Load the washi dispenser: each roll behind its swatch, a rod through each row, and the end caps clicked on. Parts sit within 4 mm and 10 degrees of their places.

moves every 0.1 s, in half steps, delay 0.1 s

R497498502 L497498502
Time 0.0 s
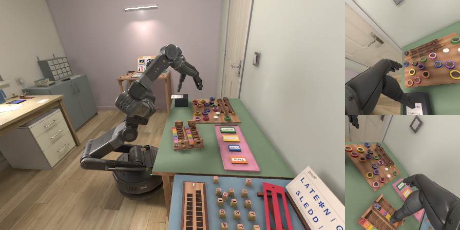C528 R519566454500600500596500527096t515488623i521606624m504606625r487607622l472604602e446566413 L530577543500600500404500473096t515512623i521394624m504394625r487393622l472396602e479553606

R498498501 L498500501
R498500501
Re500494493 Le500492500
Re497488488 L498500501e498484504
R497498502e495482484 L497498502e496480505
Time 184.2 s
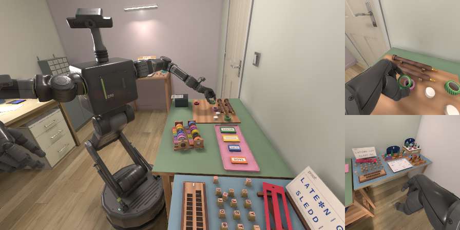C528 R411563322538588527557500418021t515521625i515572625m506543575r490540566l479539560e311525368 L567613515536586464423506437023t515480624i515428625m507456564r490459557l478459552e482550574

L461488401533516515500
L461490401533516515500
L461492404533514515500
L464490405533514515500
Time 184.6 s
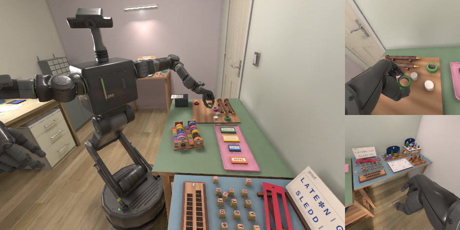C528 R411563322538588527557500418021t515521625i515572625m506543575r490540566l479539560e310525368 L557611493522596485415512449024t515480624i515428625m507456563r490458556l478458551e503546560

L464490405533514515500e590476399
L464490405533516515500e583472384
L462490406533516515500e573470376
L462492406532516517500e561476372
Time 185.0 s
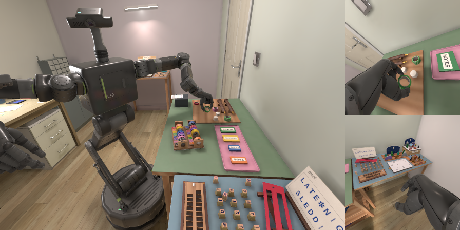C528 R411563322538588527557500418021t515521625i515572625m506543575r490540566l479539560e310525368 L550609477513599503409513460024t515480624i515428625m507456563r490458556l478458551e516542544

L461492404531514516500e550480362
L461492404533514515500e539484362
L461492404533516515500e525488359
L459492401532516517500e511476352
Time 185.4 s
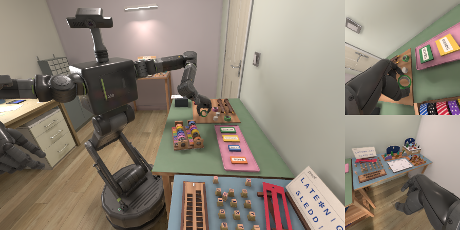C528 R411564322538588527557500418021t515521625i515572625m506543575r490540566l479539560e310525368 L541608456503596528404510474024t515480624i515428625m507456563r490458556l478458551e528538509

L458492403531516516500e494458348
L458492403532516513500e480458347
L456492400532516513500e466470349
L460500407529512512500e459484367
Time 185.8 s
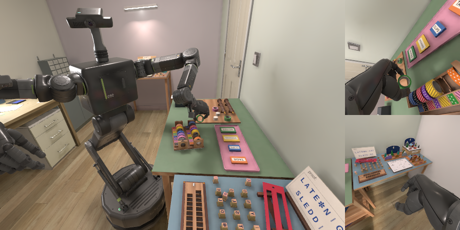C528 R411564322538588527557500418021t515521625i515572625m506543575r490540566l479539560e310525368 L533606439498588547401506485024t515480624i515428625m507456563r490458556l478458551e526532486

L466516420525512513500e459510386
L476532447517508508500e470528422
L488538474508504505500e483528459
L497530495
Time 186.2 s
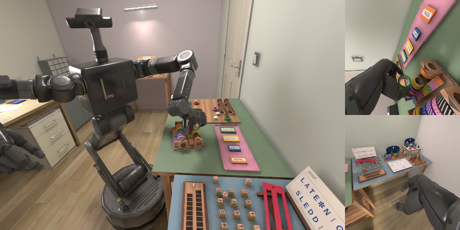C528 R411564322538588527557500418021t515521625i515572625m506543575r490540566l479539560e310525368 L526611425495579561400500492024t515480624i515428625m507456563r490458556l478458551e518534461

L501514502
hold
hold
hold
hold
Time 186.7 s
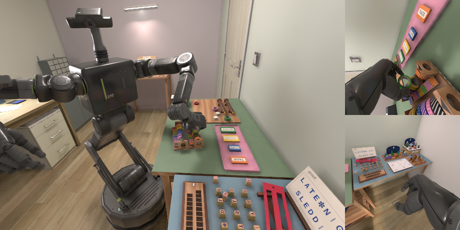C528 R411564322538588527557500418021t515521625i515572625m506543575r490540566l479539560e310525368 L526613425496580560400500492024t515480624i515428625m507456563r490458556l478458551e518535461

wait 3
L500498504
L500498507
hold
hold
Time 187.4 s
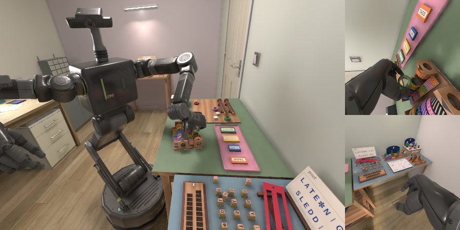C528 R411564322538588527557500418021t515521625i515572625m506543575r490540566l479539560e310525368 L526613425496580560400500492024t515480624i515428625m507456563r490458556l478458551e518535462

hold
L500510500
L500520500
L500528500
L502530499
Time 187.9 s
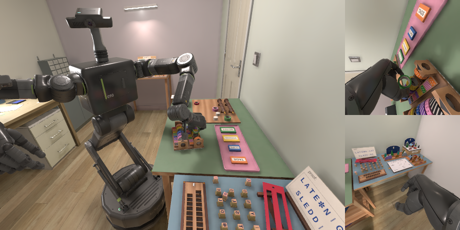C528 R411564322538588527557500418021t515521625i515572625m506543575r490540566l479539560e310525368 L526615425496580560400500492024t515480624i515428625m507456563r490458556l478458551e518537461

L502530499
L500526500
L499518503
L499510503
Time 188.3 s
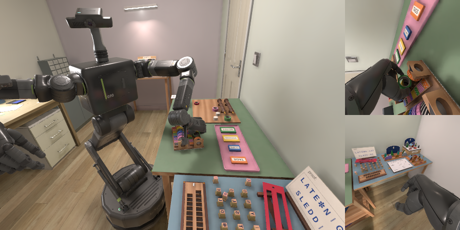C528 R411564322538588527557500418021t515521625i515572625m506543575r490540566l479539560e310525368 L526621425495579561400500492024t515480624i515428625m507456563r490458556l478458551e518540460

L500504504
L502502506503500501500
L500502504513500501500
L501504497523500502500
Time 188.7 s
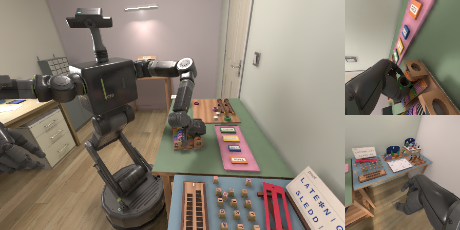C528 R411564322538588527557500418021t515521625i515572625m506543575r490540566l479539560e310525368 L526622425495579561400500492024t515480624i515428625m507456563r490458556l478458551e518542459

L500508493532500501500
L502508492532500501500
L500508496520500502500
L500506500
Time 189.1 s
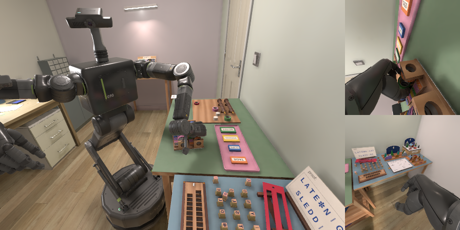C528 R411564322538588527557500418021t515521625i515572625m506543575r490540566l479539560e310525368 L526623424494566575400500492024t515480624i515428625m507456563r490458556l478458551e512547451

L499506503498502501500
L501506502496502500500
hold
L501500502
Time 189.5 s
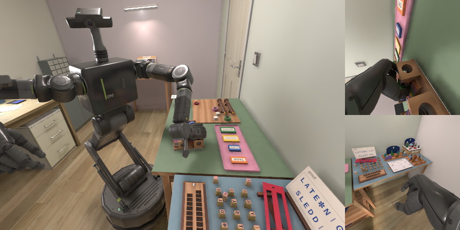C528 R411564322538588527557500418021t515521625i515572625m506543575r490540566l479539560e310525368 L526625424494564576400500493024t515480624i515428625m507456563r490458556l478458551e512548450

hold
hold
Lt502487498i501512498r500499500
Lt500496499i500504499
Lt500501500i500499500r500501500
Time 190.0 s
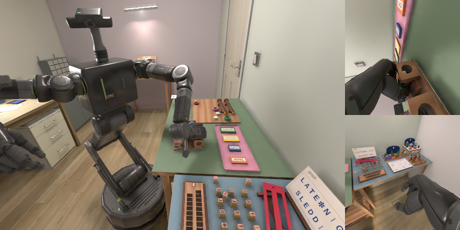C528 R411564322538588527557500418021t515521625i515572625m506543575r490540566l479539560e310525368 L526625424495565576400500493025t515481624i515427625m507456563r490457556l478458551e512548450

Lt500501500r500501500
Lt500502500i500498500
Lt500502500i500498500
Lt500505500i500494500m500500502r500500501l500501501
Lm500501506r500502503l500500503
Lt500503500m500500506r500501506l500501504
